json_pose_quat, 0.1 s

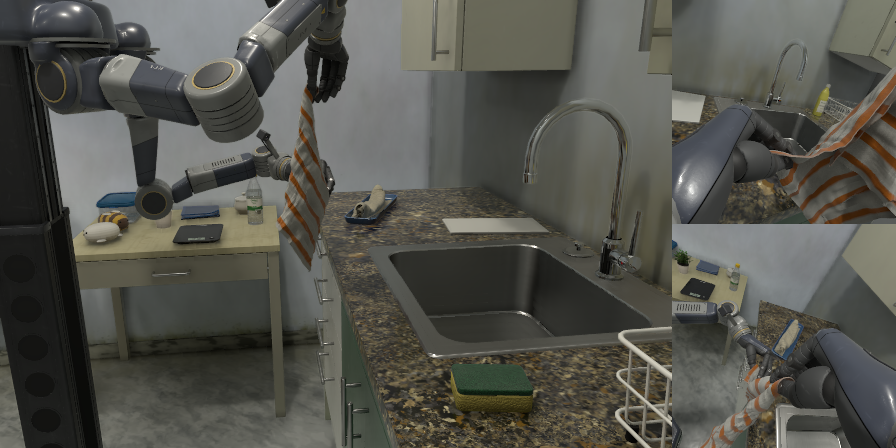R 481 -50 1283, -19 20 -96, 33 94 13, 0, tips 14 47 123, 23 51 126, 2 48 125, -13 47 122, -28 49 109. L 502 67 1058, 8 -90 -44, -94 7 -33, 0, tips 13 -47 124, 22 -51 126, 2 -53 127, -12 -47 121, -28 -49 109. Base. Camera 380 -1194 1334, 12 95 -27, 99 -13 -1
{"right": {"position": [0.481, -0.050, 1.283], "rotation": [0.109, -0.158, -0.978, -0.086], "gripper": 0.000, "thumb": [0.014, 0.047, 0.123], "index": [0.023, 0.051, 0.126], "middle": [0.002, 0.048, 0.125], "ring": [-0.013, 0.047, 0.122], "little": [-0.028, 0.049, 0.109]}, "left": {"position": [0.502, 0.067, 1.058], "rotation": [0.278, 0.508, -0.678, 0.453], "gripper": 0.000, "thumb": [0.013, -0.047, 0.124], "index": [0.022, -0.051, 0.126], "middle": [0.002, -0.053, 0.127], "ring": [-0.012, -0.047, 0.121], "little": [-0.028, -0.049, 0.109]}, "base": [0.000, 0.000, 0.000]}

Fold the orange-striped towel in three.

{"right": {"position": [0.479, -0.064, 1.271], "rotation": [0.093, -0.227, -0.966, -0.081], "thumb": [0.019, 0.077, 0.106], "index": [0.018, 0.029, 0.116], "middle": [0.005, 0.039, 0.120]}, "left": {"position": [0.499, 0.080, 1.064], "rotation": [0.209, 0.511, -0.714, 0.430], "thumb": [0.020, -0.081, 0.105], "index": [0.019, -0.029, 0.115], "middle": [0.005, -0.039, 0.120]}}
